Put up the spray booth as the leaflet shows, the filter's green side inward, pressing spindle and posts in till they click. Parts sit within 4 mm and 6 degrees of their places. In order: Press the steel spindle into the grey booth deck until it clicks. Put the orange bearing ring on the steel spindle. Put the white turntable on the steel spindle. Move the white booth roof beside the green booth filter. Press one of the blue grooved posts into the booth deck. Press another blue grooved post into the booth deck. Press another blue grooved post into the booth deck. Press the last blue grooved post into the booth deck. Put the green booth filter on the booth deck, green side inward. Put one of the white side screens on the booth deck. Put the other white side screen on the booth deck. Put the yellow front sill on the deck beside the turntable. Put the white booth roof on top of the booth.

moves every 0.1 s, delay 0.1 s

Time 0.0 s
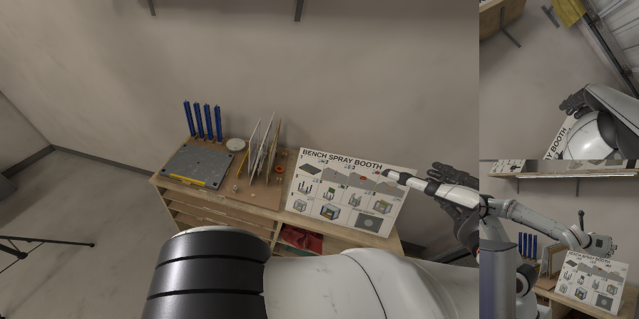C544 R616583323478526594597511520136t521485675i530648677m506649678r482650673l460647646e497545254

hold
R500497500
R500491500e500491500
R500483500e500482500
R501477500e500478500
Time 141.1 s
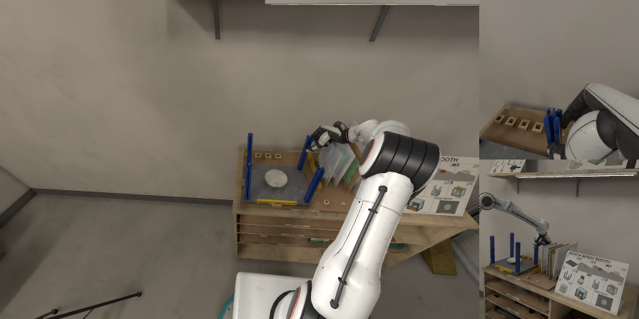C544 R595649427443582507514501599007t521545676i522583678m509564589r486561580l469559572e578561309

R500503500
R500504499500500500500
R499507499
R499509499
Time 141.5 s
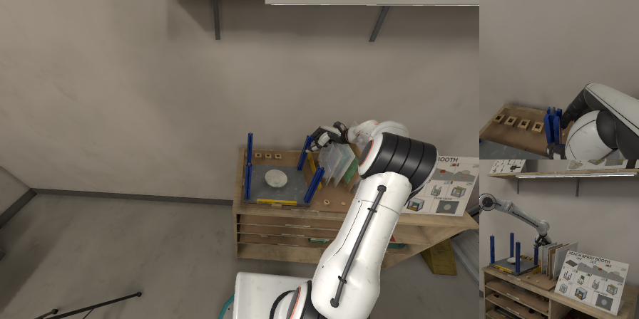C544 R595650428443582507513501599007t522545676i522583678m509564589r486561580l469559572e579562311

R499511498
R499513498
R499514498
R499499499
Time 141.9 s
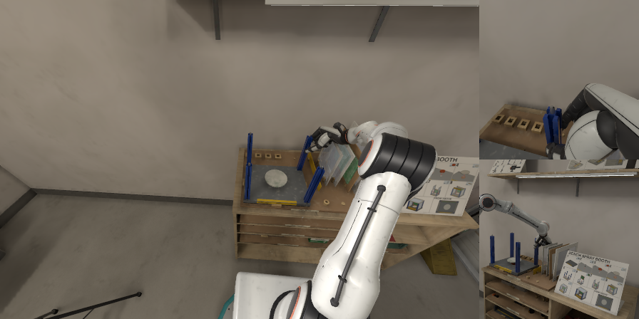C544 R595651429443582507513501599008t523544676i523582677m509564589r486561580l469559572e579563312

hold
hold
hold
hold
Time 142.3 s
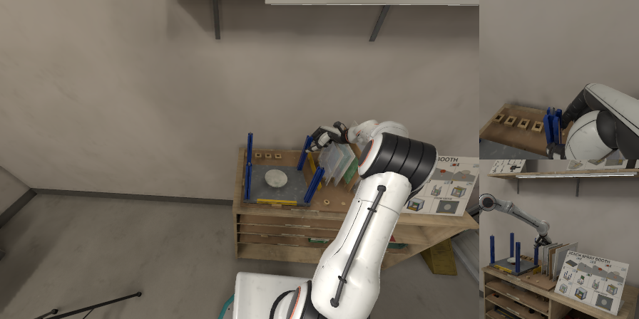C544 R595650428443582506513502599008t522544676i523582677m509564589r486561580l469559572e579562311

hold
R500498499
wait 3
Rt503534488i506467486
R499499499t502517495i503484494
Rt500499500i500500499
Ri499501500
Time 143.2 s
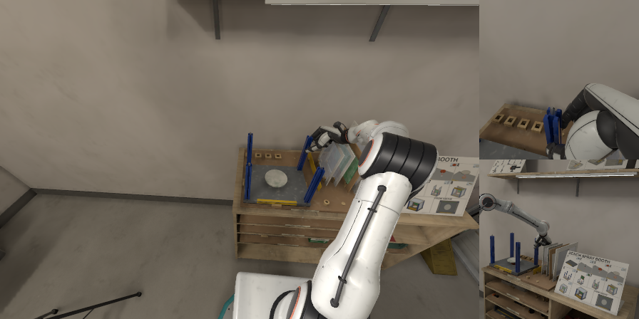C544 R595651428443582506514502599008t522544676i523583678m509564589r486561580l469559572e579562310

Rt500499500i500501500
Rt500499500i500501500
Rt500497500i499502500
Rt500492500i499512500m500500503r500500504l500497503
Rt500491500i499513500m500498510r501497508l500497508
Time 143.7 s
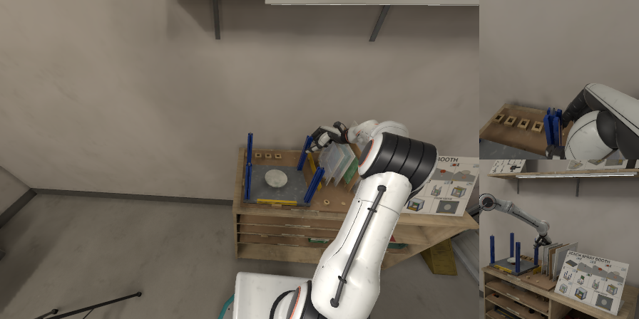C544 R595650428443582506513502599013t522541676i522586678m509564589r486561580l469559572e579562310

Rt500496500m500499507r500498505l500498505
Ri500503500m500497507r500497507l501500503
R500499499m500498506r499498507l501500502
Rt500501500r500499506
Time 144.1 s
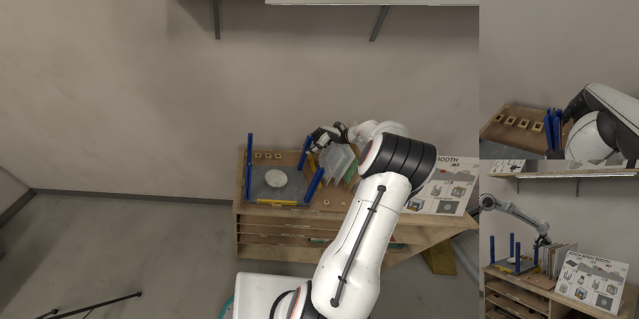C544 R595651428443582506513502599025t522534676i522599678m509561599r486558589l469556579e579562310

Rm500500503r500500503l500500502
Rm500501502l500500502
Rt500499500i500501500l501500502
R500498499m499501502l501500503
R500495499m499501502
R502490498
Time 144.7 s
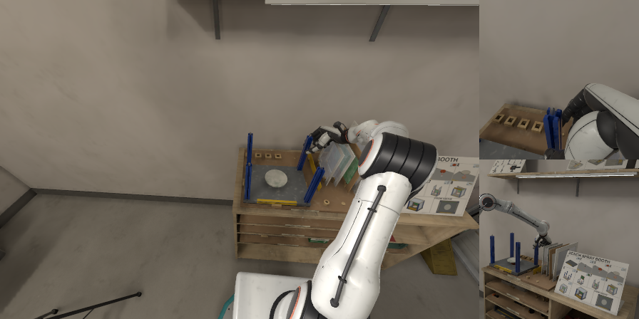C544 R595650428443582506513502599025t522534676i522600678m509561604r486557594l470556583e579562310

R504485498t500499500
R507479499
R509475499
R511473498499502500500
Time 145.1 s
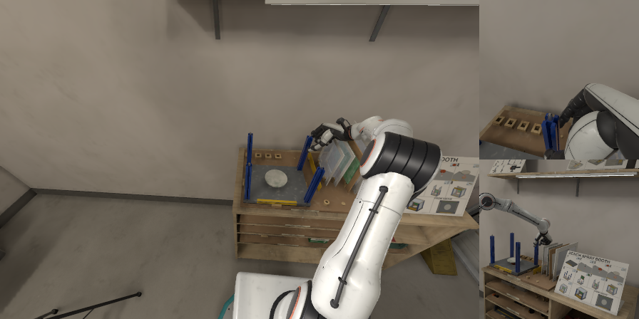C544 R597645428443582507514502599026t522533676i522600678m508561605r486557594l470556584e579561309

R513474498499505500500
R515478497499507499500
R516482496499510499500
R516488496498513499500t500506500i500495500
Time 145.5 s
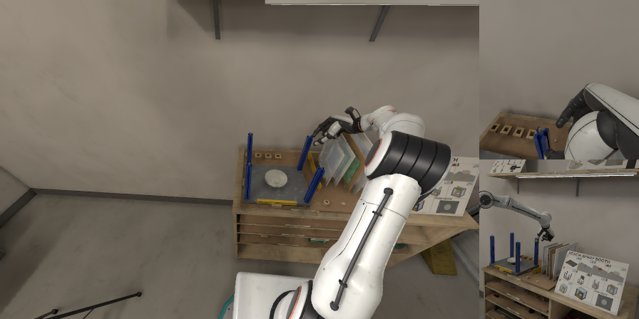C544 R603634427444583509520503598027t522533676i522600678m508561605r486557594l470556584e579558306

R518492496498515498500t500511500i500489500
R518496495498516498500t500511500i500489500
R518498495497517498500t500499500i500499500
R519498495497518497500t501509498i501490497m500500498r500500498l500500499
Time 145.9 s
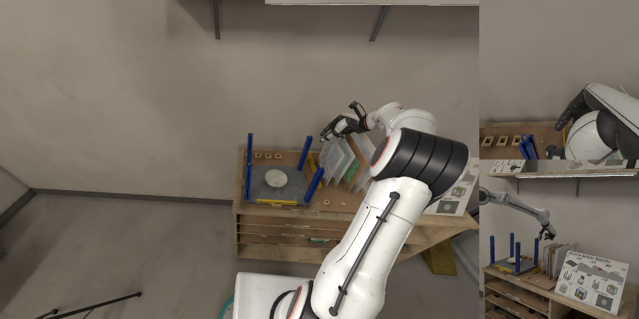C544 R611631426448583519541505591012t522542676i522591678m508561605r486557594l470556584e576553301

R518498495497518497500t500501500i500497500m500501500r500500501l500499500
R518498495497519497500t499502501r500500501
R518499495497518497500t499500501i499500501m500500501
R517499496497518497500t501510497i501490497m500500499r500500498l501501499
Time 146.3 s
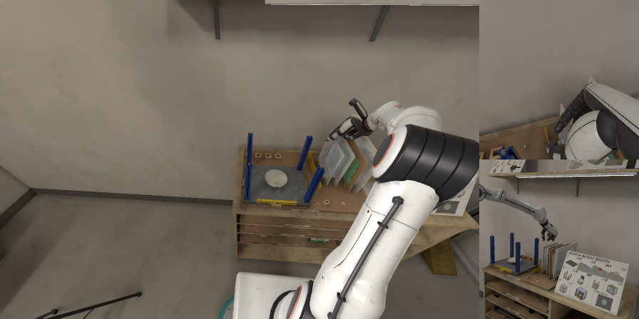C544 R620630425457586528565507576009t522545676i523587678m509562605r486557594l469555584e572549297

R517498496497518497500t502524492i503477492m500499495r500500496l501501497
R517498496497518497500t500504499i500497499m500500499r500500499l501500500
R518498496497518497500t500506499i501496499m500500498r500501498l500500498
R517499497497518498500t499498501i499503501m500500495r500500496l501501496
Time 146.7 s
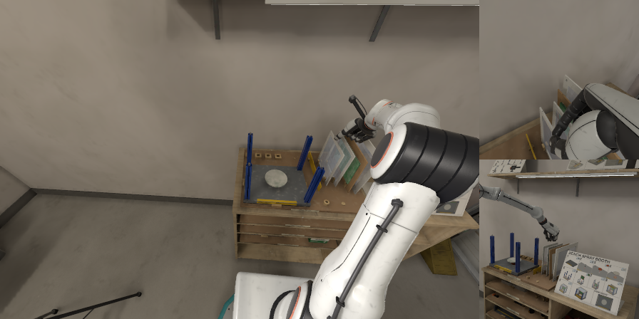C544 R629630424468588536583508555000t522557673i524575674m509562602r486557591l470556582e570547295

R517499497497518498500t499491503i498510503m500500503r500500502l500500502
R517499497496518497500i498510503m500500503r500500503l500500503
R517499497496517497500r500500503
R517499497496518497500m500500501r500500501l500500501
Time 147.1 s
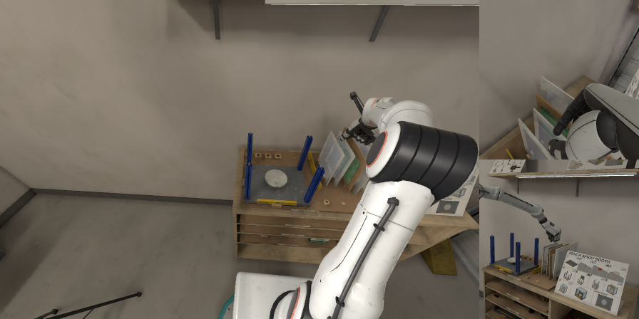C544 R638630422480590539595508530002t521549676i522584677m509562604r486557592l470556583e568547297

R518499497496519497500
R517498498497517497500
R515499498497516498500
R512500498497513498500
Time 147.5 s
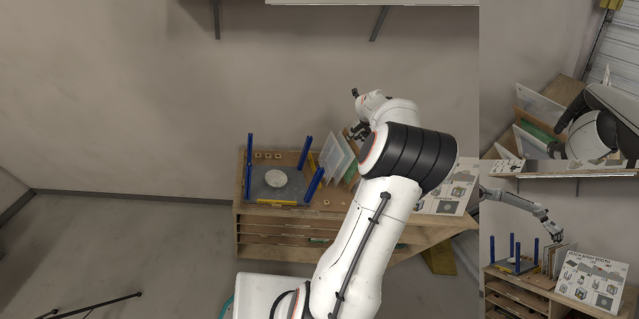C544 R647629421493592539600506503005t521547677i522585678m509562605r486557593l470556584e569551302

R510500498498511498500
R508500498498508499500
R505500498498505499500
R502499499499503499500
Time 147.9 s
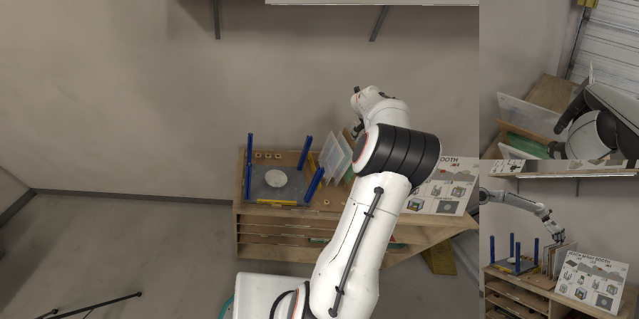C544 R652629420501593537599505486005t521547677i522585678m509562605r486557593l470556584e570554306

hold
hold
R499502500
R499505501501500499500
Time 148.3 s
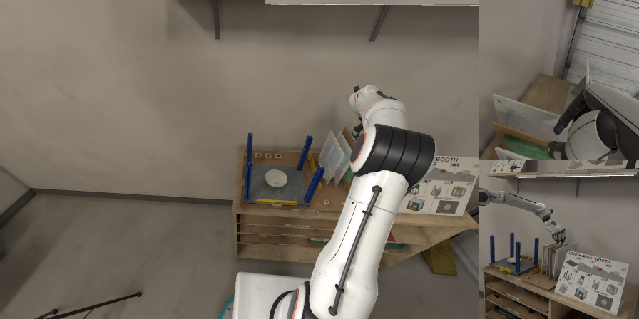C544 R653629420503593537599504483005t521547677i522585678m509562605r486557593l470556584e570555307

R500510502
R500513502501501498500
R499515502501501498500
R498514501
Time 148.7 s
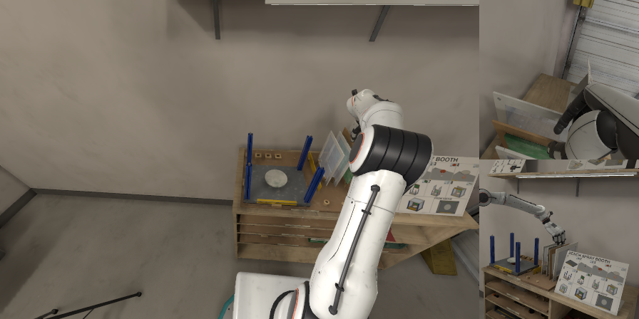C544 R653633422504593538598502483005t521547677i522585678m509562605r486557593l470556584e570556309

R499511500501500499500
R500508499
R500505499
R500502499
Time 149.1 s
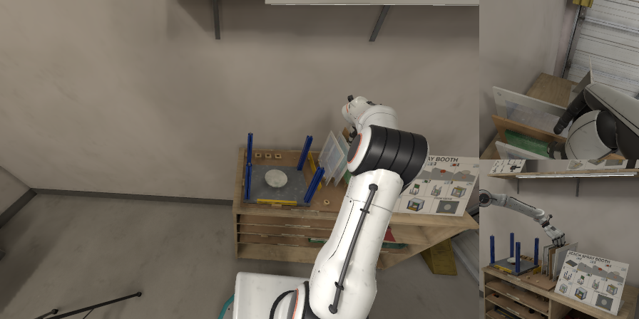C544 R653639422506592538598501483005t521547677i522585678m509562605r486557593l470556584e570557310

hold
hold
Rt500504500i500498500
Rt500506500i500496501
Rt500506500
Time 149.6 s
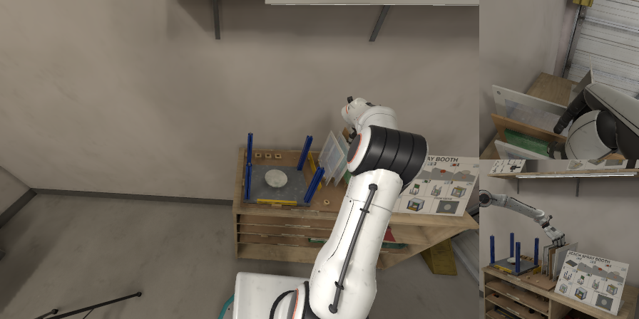C544 R653640422506592538598501483004t521548677i522585678m509562605r486557593l470556584e570557310

Rt500505500i501494500
Rt500505500i501493500
Rt500505500i501493500
Rt500506498i501492497
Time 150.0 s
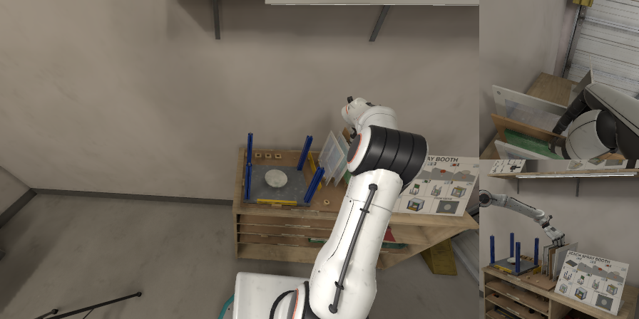C544 R653640422506592538598501483000t521555677i523579679m509562605r486557593l470556584e570557310

Rt502520492i504479491m500500496r500500497l501500497
Rt504534485i506469484r500500496l501501496
Rt505538482i507466481m500500495r500500496
Rt504537483i506463481m500500495r500500496l501501496
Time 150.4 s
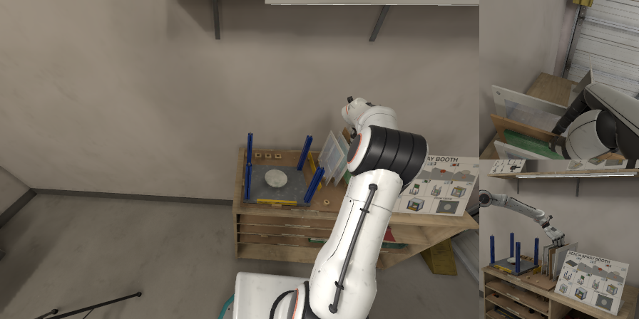C544 R653640422506592538598501483000t521556677i524576679m509562603r486557592l470556582e570557310

Rt504536484i507462482r499500496
Rm500500496r499501496l500501497
Rt505535484m500500496r500501496l500501497
hold
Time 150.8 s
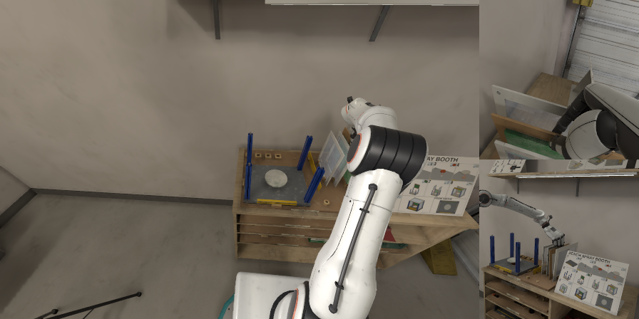C544 R653640422506592538598501482000t521557676i523577679m509562596r486557586l470557577e570557310

Rt505536484m500500496r500501496l500501497
R499496499
R499493499m500501497r499501497l500501498
R500487499
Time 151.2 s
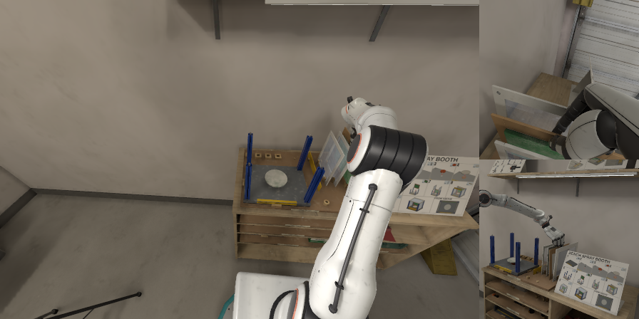C544 R653640422506592538598501482000t521557676i523577679m509562592r486558582l469559574e570557310

R502481499500501500500m500501498r499502499
R503473498
R504467498
R504460497500501500500
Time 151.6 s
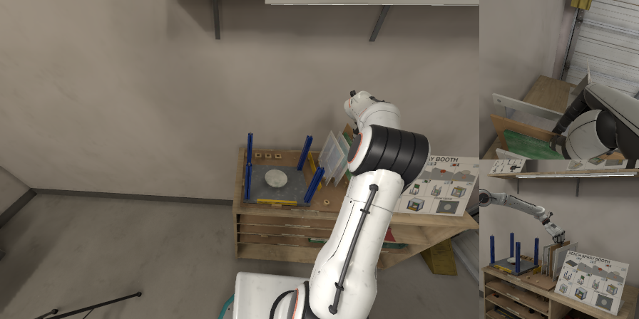C544 R654632422507592538598501481000t521557676i523577679m509564589r485560580l469559573e570556309

R504454497
R503450497
R503449496
R501447495
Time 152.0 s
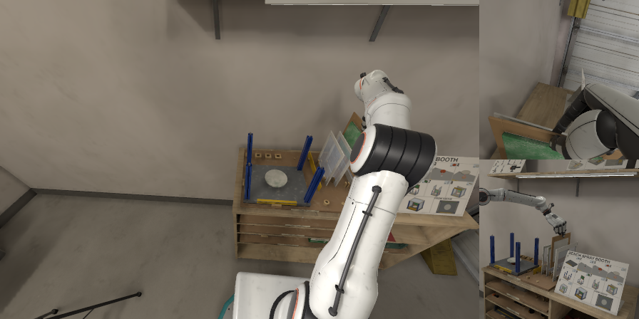C544 R656613421507592538598501480000t521558676i523577679m509564589r485560580l469559573e570555307

R500448494
R498448494
R497449494499499499500
R492455493499497499500
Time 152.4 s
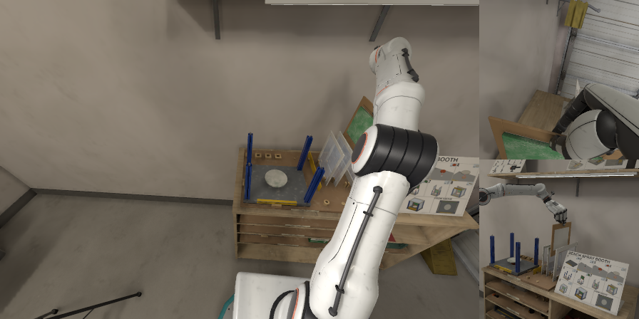C544 R656590419507592538598501480000t521558676i523577679m509564589r485560580l469559573e570555307

R487459491500494500500
R481465489500491500500
R475471486500489500500
R468478485500487500500
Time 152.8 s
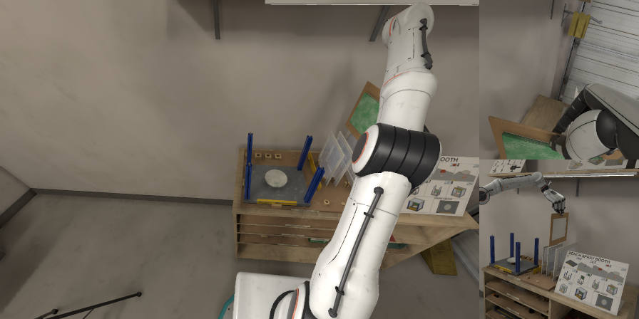C544 R650573415505592538599500488000t521558676i523577679m509564589r485560580l469559573e569553305

R463483483500484500500
R460486482500483500500
R459487481500482500500t506535485i507462481r500501499
R460488482500482500500
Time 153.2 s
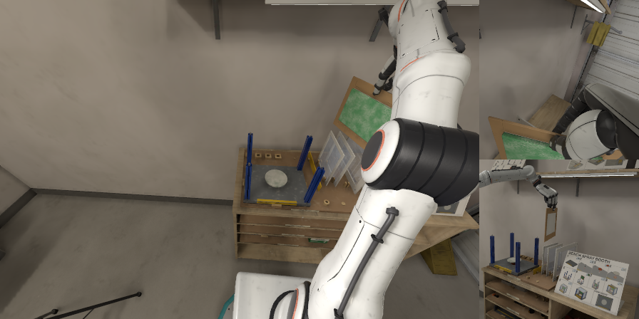C544 R634565409497593538599499511000t521558676i523577679m509564589r485560580l469559573e560541289

R459488483500482501500
R460489484500482501500
R459489487500482500500
R459492492500482501500
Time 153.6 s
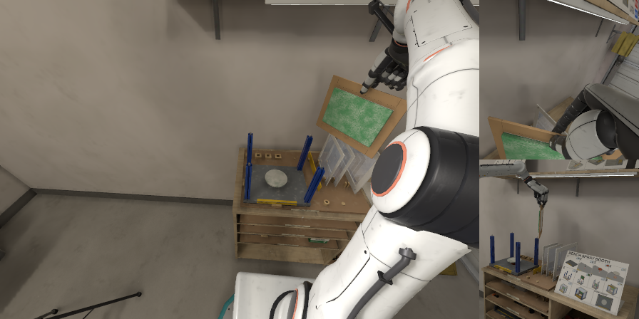C544 R616561402487593535593498538000t521558676i524577679m509564589r486561579l469559573e553535275

R461495499499482501500
R462498506499482501500
R462500513500482501500
R463503519500482501500
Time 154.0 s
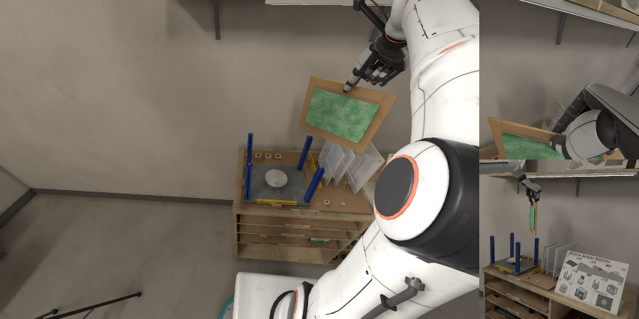C544 R598559402479593529579499561000t521558676i524577679m509564589r486561579l469559573e550534269

R464506523500482501500
R463507527500482501500
R464506528500482501500
R463506528500482501500
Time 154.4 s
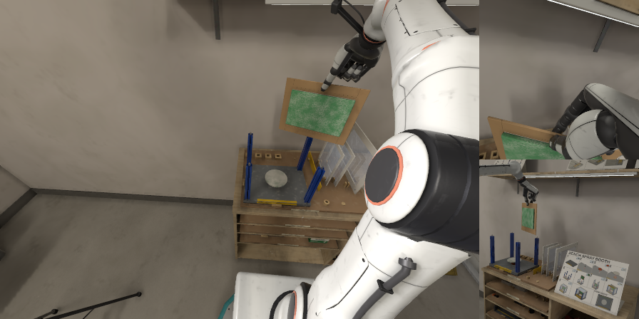C544 R582561411472594521559499581000t521558676i524577679m509564589r486561579l469559573e551535276

R464506527501482501500
R466506525501484501500
R469505522501485501500t507535485
R475504518501488501500
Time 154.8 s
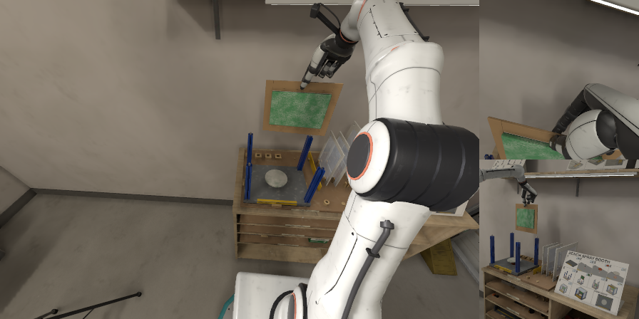C544 R566564423468594513536500593000t521558676i524577679m509564589r486561579l469559573e553540288

R481503514500491501500
R486502510500493501500
R492502506501496501500
R496500502501498501500
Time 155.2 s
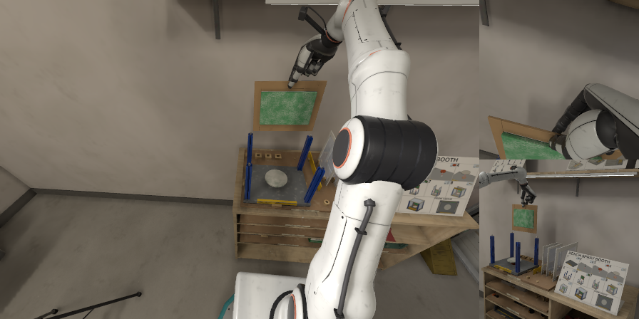C544 R557566429467594507521500598000t522558676i524577679m509564589r486561579l469559573e554544298

hold
hold
hold
hold
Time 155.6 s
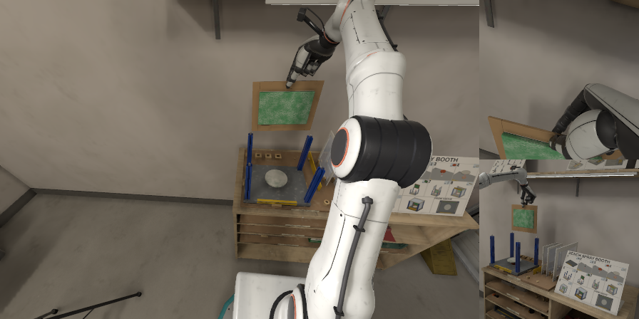C544 R556566430466594507519500598000t522558676i524577679m509564589r486561579l469559573e554545299

hold
R502499499
hold
hold
hold
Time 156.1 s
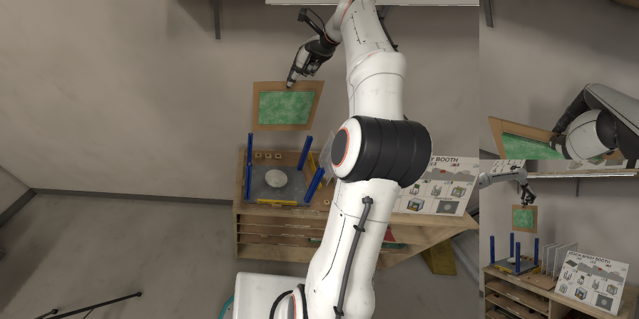C544 R556566430466594507519500598000t522558676i524577679m509564589r486561579l469559573e554545299

R500500497500501500500
R500502496501502499500
R499503496501502499500
R499504496501502499500
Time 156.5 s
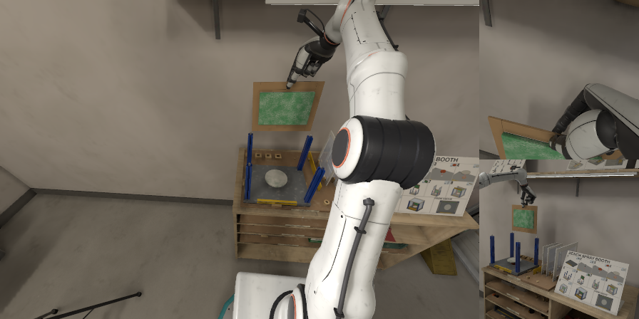C544 R556567430467594508521499598000t522558676i524577679m509564589r486561579l469559573e553544297

R500504497501502499500
R500503497501502499500
hold
hold
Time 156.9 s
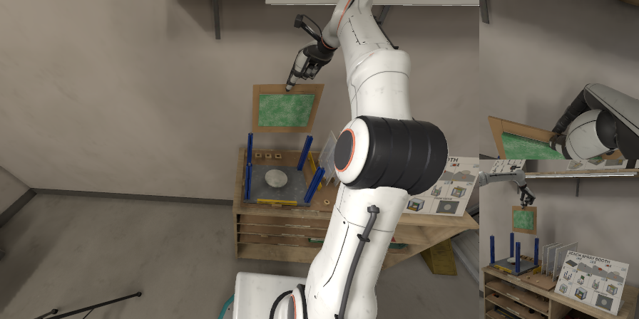C544 R556569429468594510524498597000t522558676i524577679m509564589r486561579l469559573e552542293

hold
R501500498t508534484i507461480
R501501498
R501501499
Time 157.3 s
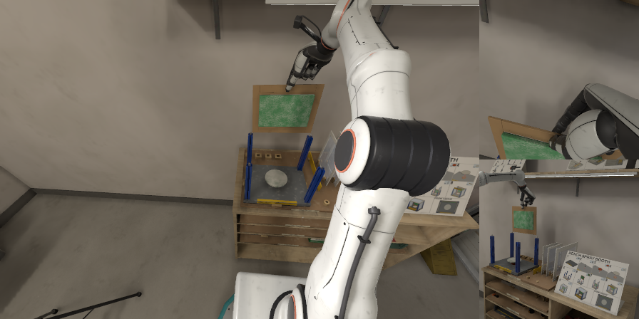C544 R556570429468594510524498597000t522558676i524577679m509564589r486561579l469559573e552542293

R501503499501500500500
R501504499
R500504498
R500503498
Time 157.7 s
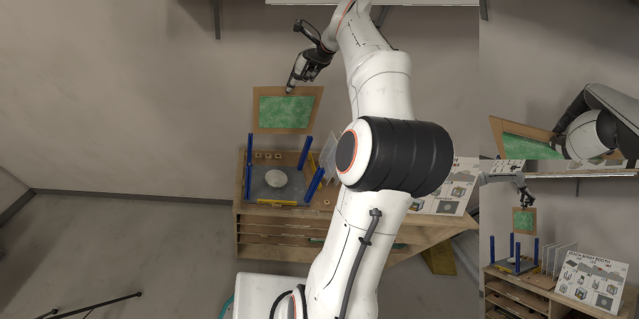C544 R556571429468594511524497597000t522558676i523577679m509564589r486561579l469559573e552541292

R500504498
R499503499
R498503499
R498502499
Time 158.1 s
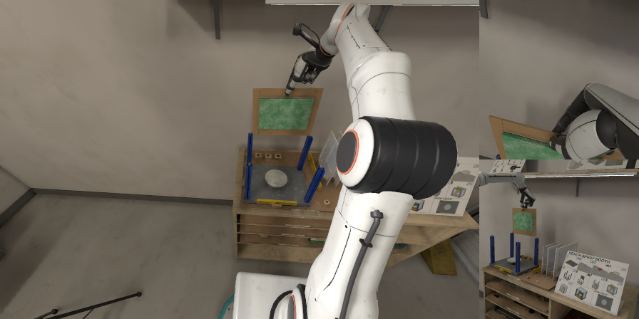C544 R556573429468594511524497597000t522558676i523577679m509564589r486561579l469559573e552541291

R500502498
R503502498500500501500
R504503498500500502500
R505503499501500502500
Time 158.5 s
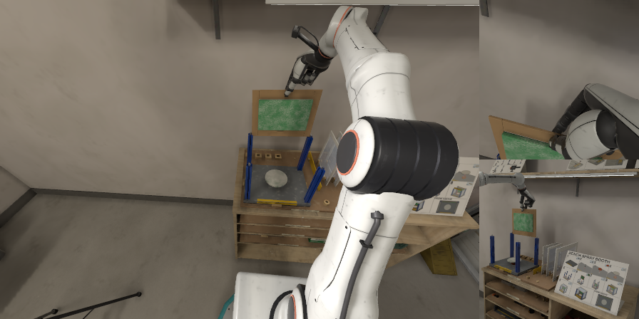C544 R556575429468594511524497597000t522558676i523577679m509564589r486561579l469559573e552541291

R504503499501500502500
R504503498500501502500
R504505498
R501499499500500500500
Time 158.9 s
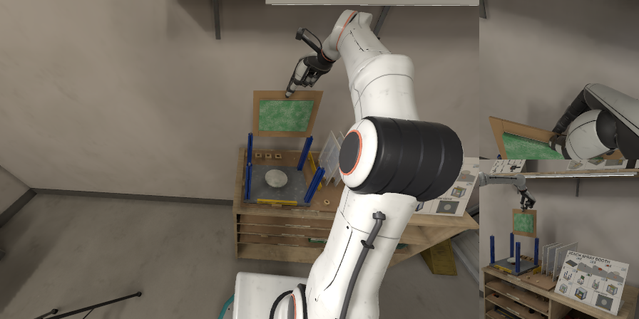C544 R557576429465593512524497597000t522558676i523577679m509564589r486561579l469559573e552541291

R501498499
hold
hold
hold
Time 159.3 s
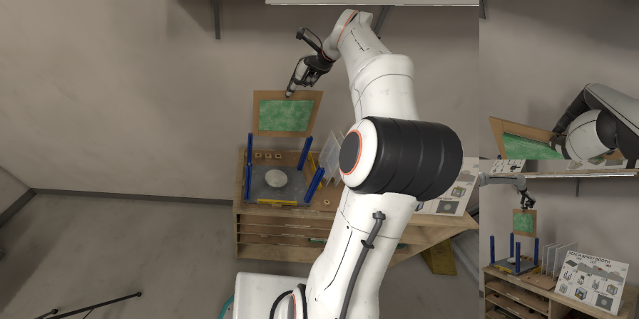C544 R557576429465593512524497597000t522558676i523577679m509564589r486561579l469559573e552541291

hold
R503498498
R503496498
R502492499
R500490499
R499489498
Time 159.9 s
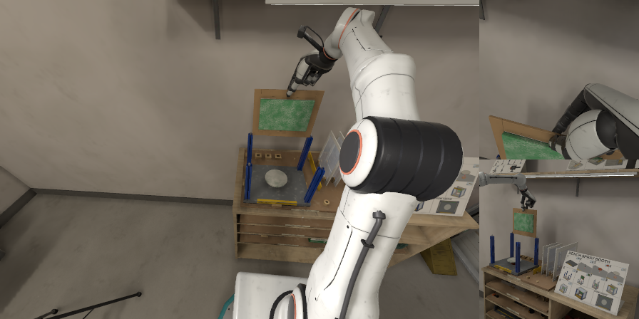C544 R558574429465593512524497597000t522558676i523577679m509564589r486561579l469559573e552541291

R499489498
R500491499
R500494499
hold
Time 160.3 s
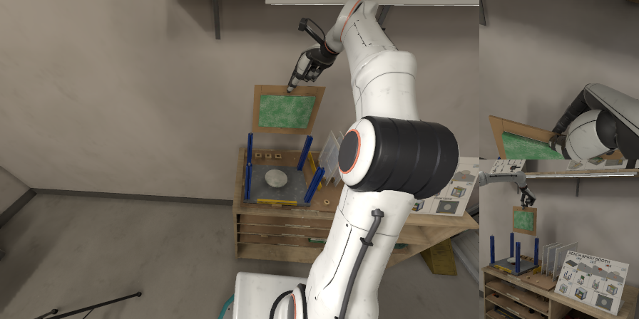C544 R557570429465593512524497597000t522558676i523577679m509564589r486561579l469559573e553541292

R500497499
hold
hold
hold
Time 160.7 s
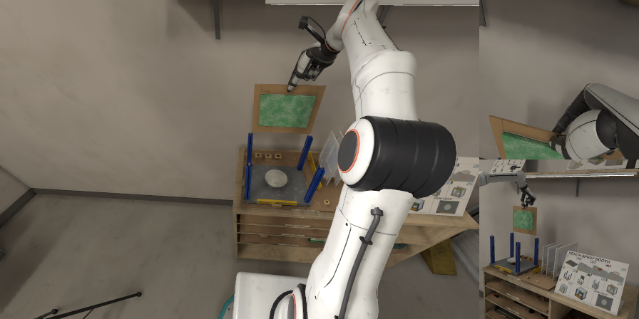C544 R557570429465593512524497597000t522558676i523577679m509564589r486561579l469559573e553542292

R500500498
R499501498500499499500
R497502499
R496502499500499498500
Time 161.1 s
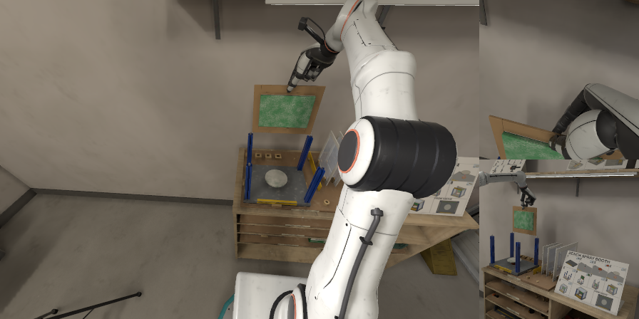C544 R557570429465593511523497597000t522558676i523577679m509564589r486561579l469559573e553541292

R497503499500499498500
R498503499500499499500
R499504499
R499504498
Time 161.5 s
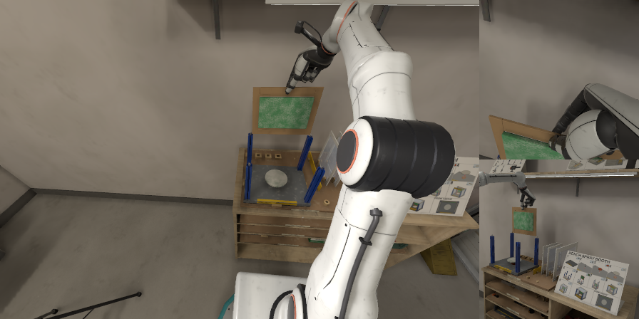C544 R556572429467594511522497598000t522558676i523577679m509564589r486561579l469559573e552541292

R498503498
R498502499
R499502499
R501503499500500501500
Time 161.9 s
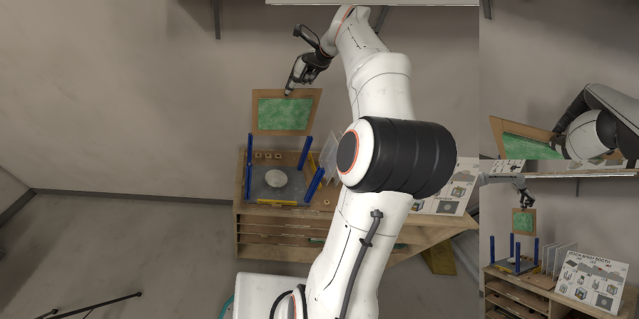C544 R555574429467594510522497598000t522558676i523577679m509564589r486561579l469559573e552541292

R503502498
R505503498500500502500
R505502498501500502500
R505503498501500502500
